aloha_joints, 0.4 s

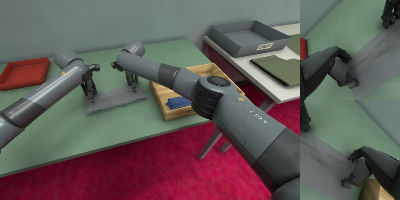R joints 79 7 -70 48 65 -69 39, 672 93 32, -29 -10 -95, 90 30 -31, 70, tips 17 3 124, 27 90 125, 6 90 125, -16 90 121. L joints 35 54 -33 100 51 -89 56, 594 283 37, -33 -11 -94, -89 -29 35, 70, tips 17 -3 124, 27 -90 125, 6 -90 125, -16 -90 121. Torso joints 584. Base. Head 0 49. Camera 128 0 536, 66 0 -75, 0 -100 0
[0.610, 0.947, -0.583, 1.753, 0.884, -1.549, 0.972, 0.73, 0.017, -0.003, 0.124, 0.027, -0.090, 0.125, 0.006, -0.090, 0.125, -0.016, -0.090, 0.121, 1.372, 0.127, -1.218, 0.830, 1.130, -1.203, 0.673, 0.73, 0.017, 0.003, 0.124, 0.027, 0.090, 0.125, 0.006, 0.090, 0.125, -0.016, 0.090, 0.121, 0.584, 0.000, 0.000, 0.000, 0.002, 0.849]

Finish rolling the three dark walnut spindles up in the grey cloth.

[0.609, 0.943, -0.588, 1.743, 0.880, -1.541, 0.969, 0.73, 0.017, -0.003, 0.124, 0.027, -0.090, 0.125, 0.006, -0.090, 0.125, -0.017, -0.090, 0.121, 1.367, 0.119, -1.221, 0.818, 1.127, -1.193, 0.669, 0.73, 0.017, 0.003, 0.124, 0.028, 0.090, 0.125, 0.006, 0.091, 0.125, -0.017, 0.090, 0.121, 0.584, 0.000, 0.000, 0.000, 0.003, 0.848]
